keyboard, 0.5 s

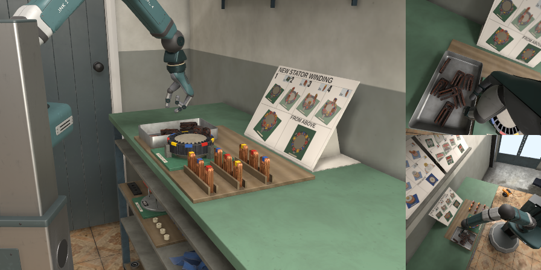R -108 318 1382, -52 85 11, 85 52 5, 9, tips 15 29 124, 16 64 125, 6 43 74. Base. Camera 462, 0 29 96, 100 1 0

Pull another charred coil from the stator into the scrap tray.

> d42 s43 i2 q34 l19 z3 thumb -1 -2 1 index 0 2 1
